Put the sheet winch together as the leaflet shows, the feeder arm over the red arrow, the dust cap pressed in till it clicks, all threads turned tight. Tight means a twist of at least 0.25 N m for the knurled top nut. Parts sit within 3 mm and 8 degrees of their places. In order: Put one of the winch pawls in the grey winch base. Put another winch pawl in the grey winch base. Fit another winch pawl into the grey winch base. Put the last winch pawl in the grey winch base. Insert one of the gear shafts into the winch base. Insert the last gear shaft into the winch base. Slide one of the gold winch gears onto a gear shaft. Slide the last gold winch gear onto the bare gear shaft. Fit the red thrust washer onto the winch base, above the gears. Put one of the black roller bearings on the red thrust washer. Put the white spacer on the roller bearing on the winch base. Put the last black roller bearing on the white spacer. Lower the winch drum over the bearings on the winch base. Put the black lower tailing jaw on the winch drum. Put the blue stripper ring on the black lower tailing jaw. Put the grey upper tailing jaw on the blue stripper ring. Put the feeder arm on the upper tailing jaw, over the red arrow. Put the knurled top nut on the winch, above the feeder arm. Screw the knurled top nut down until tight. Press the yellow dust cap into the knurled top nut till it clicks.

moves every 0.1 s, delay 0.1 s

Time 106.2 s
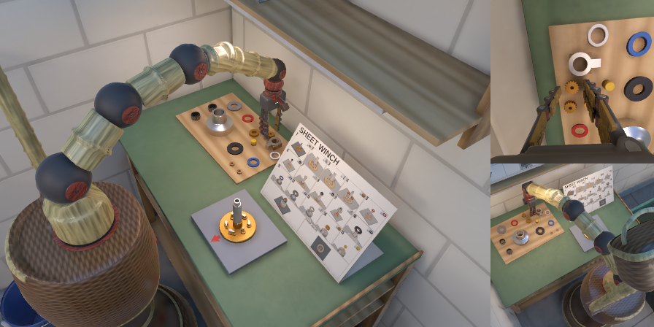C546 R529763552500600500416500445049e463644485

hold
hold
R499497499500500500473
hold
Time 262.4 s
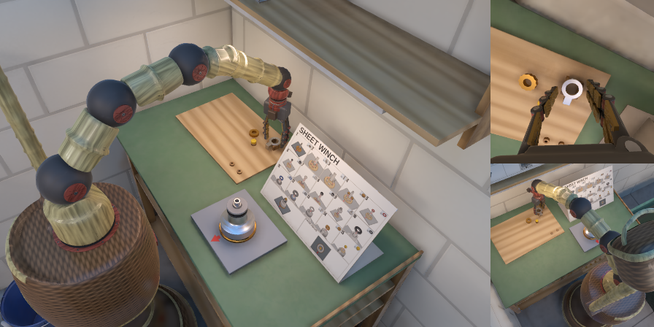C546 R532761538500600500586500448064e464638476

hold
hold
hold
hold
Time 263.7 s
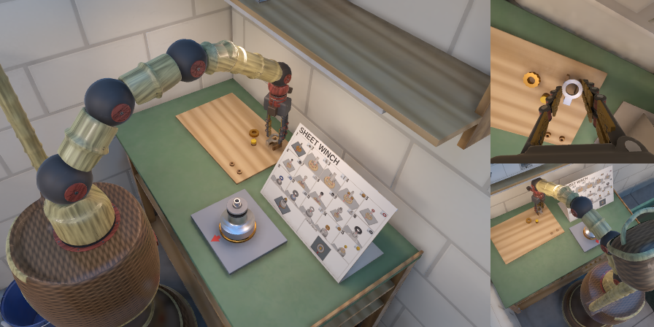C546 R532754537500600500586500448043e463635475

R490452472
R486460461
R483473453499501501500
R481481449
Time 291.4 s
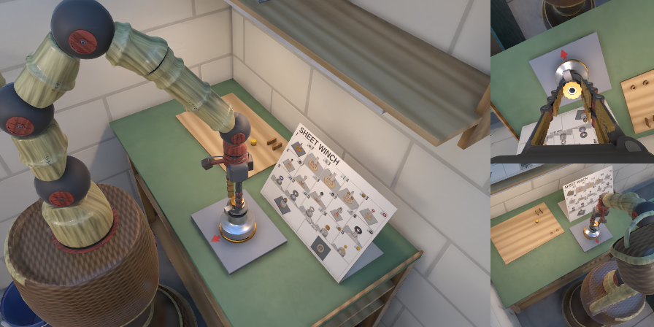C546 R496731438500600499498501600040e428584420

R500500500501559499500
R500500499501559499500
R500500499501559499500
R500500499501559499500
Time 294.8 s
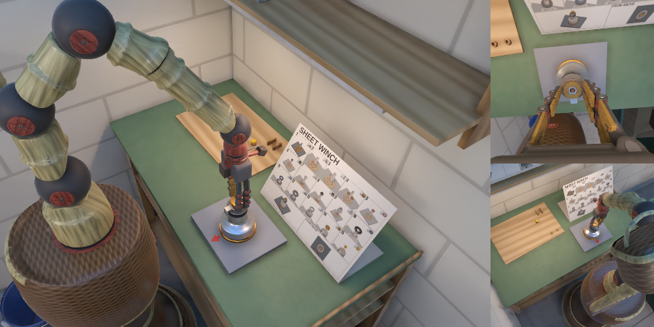C546 R496731438500600500555500417048e428584420

R499499499500443500500
R499498499500442500500
R499498499500442500500
R499499499500442500500
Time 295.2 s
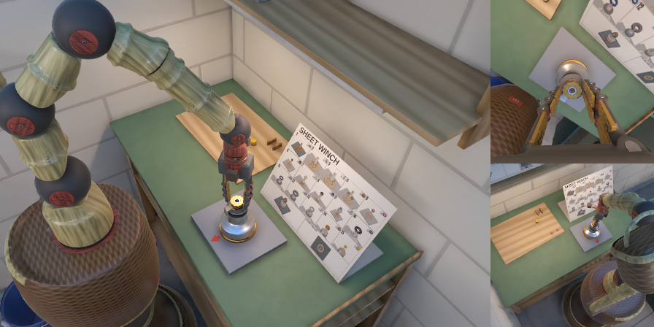C546 R496731438500600500600500493048e428584420

R499499500500442500500
R499499500500442499500
R499498499500442499500
R499498499499442500500
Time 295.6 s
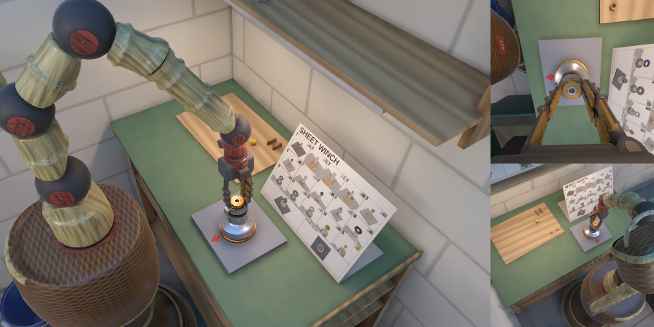C546 R496731438500600500571499570048e428584420

R500498499499442500500
R500499499500442500500
R500499499500442500500
R499499499500442500500
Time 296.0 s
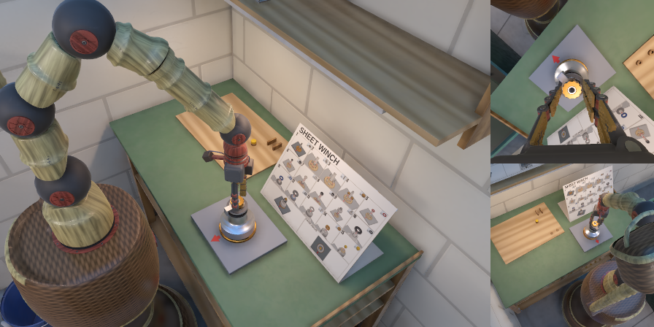C546 R496731438500600500494500600048e428584420

R499498499500442499500
R499498499500442499500
R499499499500442500500
R499499500499442500500
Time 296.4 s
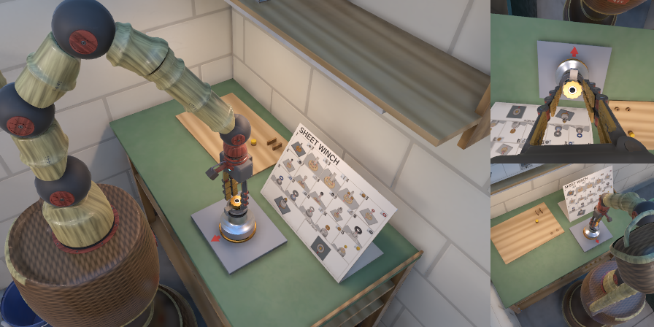C546 R496731438500600500421500561048e428584420

R500499500500442499500
R500498500500442499500
R499498499500443500500
R499498499499442500500
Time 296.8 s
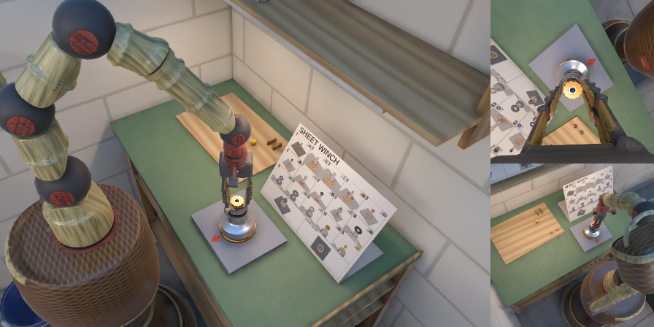C546 R496731438500600500402500481048e428584420

R499499499500442500500
R499499500500457500500
R500499500500480499477
hold
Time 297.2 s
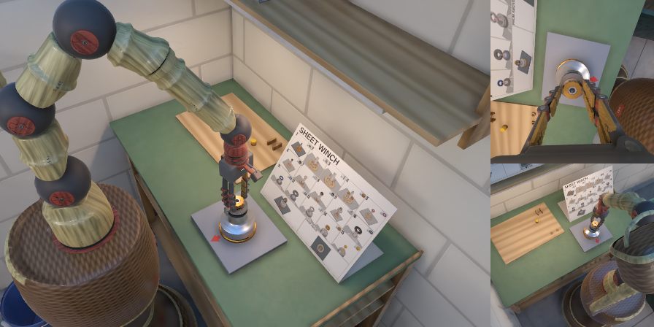C546 R496731438500600500435500424048e428584420

R499498499500500500500
hold
hold
hold
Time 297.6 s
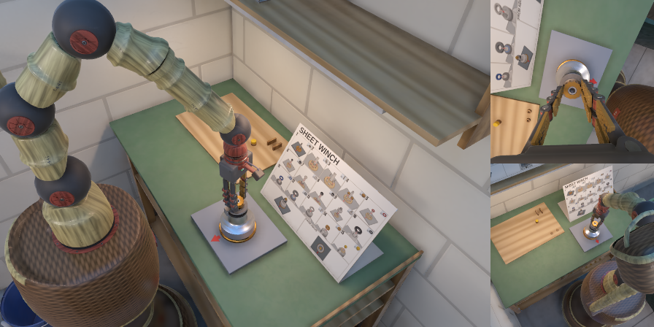C546 R496731438500600500438500422040e428584420

hold
hold
hold
hold
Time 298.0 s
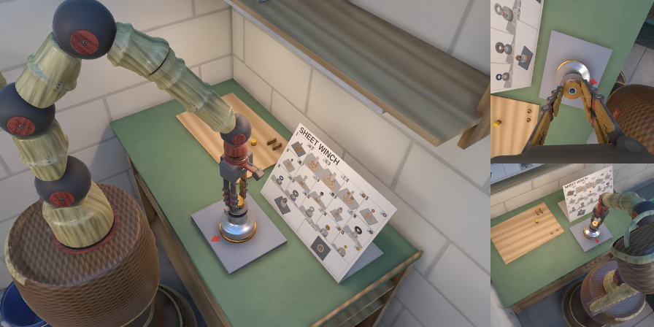C546 R496731438500600500438500422039e428584420

R499499500501524500500
R499499500501547500500
R499499500500557500500
R499499500500558500500
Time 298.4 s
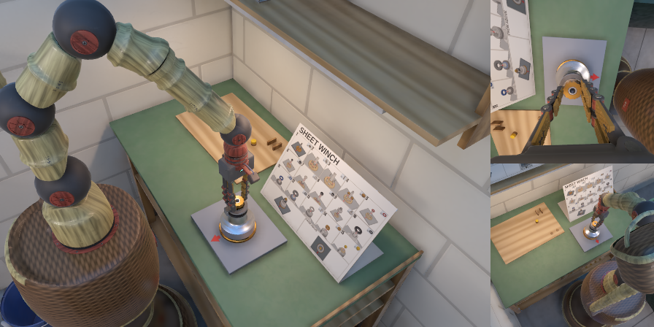C546 R496731438500600500411500455039e428584420

R499499500501559500500
R499499500501559500500
R499499500501558500500
R500499501501558500500
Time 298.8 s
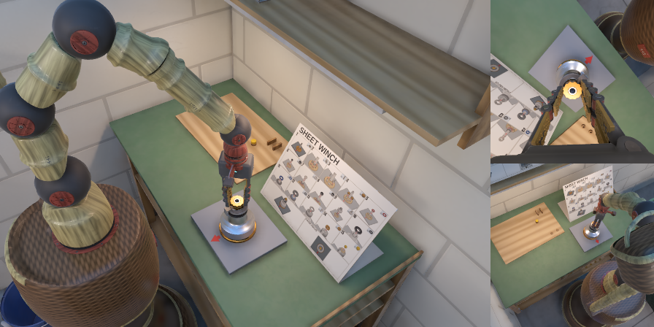C546 R496731438500600500404500528039e428584420

R500499501501558500500
R500499501501558500500
R500499501501558500500
R500499501501558500500
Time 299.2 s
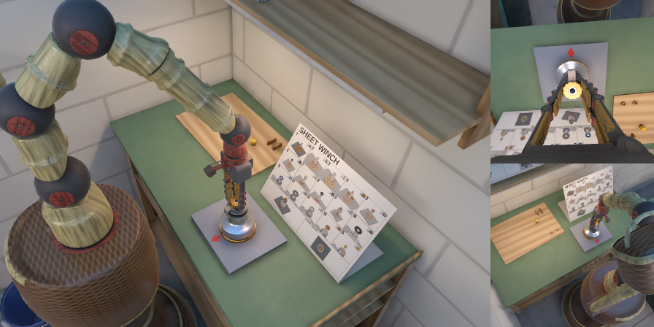C546 R496731438500600500467500594039e428584420

R500499500501559500500
R501499500501559499500
R501499500501558499500
R501499500501558499500
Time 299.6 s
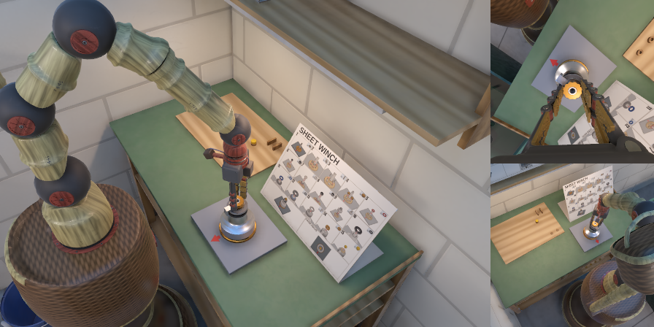C546 R496731438500600500549501587039e428584421

R501499500501558499500
R501499500501558499500
R501499500501558499500
R501499499501559499500
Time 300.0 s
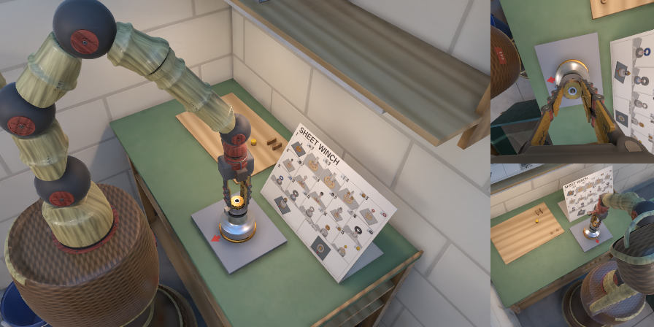C546 R496731438500600500595501531039e428584421

R500499499501559499500
R500499499500558499500
R500499499500558500500
R500499499500554500500
